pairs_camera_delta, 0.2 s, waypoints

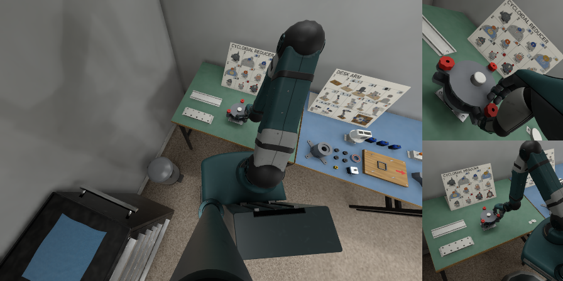R 228 -159 921, -2 35 94, 22 -91 35, 37, tips 15 22 124, 22 73 125, 4 75 125. Base. Camera 927, 0 -36 -93

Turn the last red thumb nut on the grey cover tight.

position x=+0 y=+0 z=+0 grip=-3 thumb thumb_x=+0 thumb_y=+0 thumb_z=+0 index index_x=-1 index_y=-2 index_z=+0 middle middle_x=+0 middle_y=-2 middle_z=+0 | base forward=+0 left=+0 turn_left=+0.0
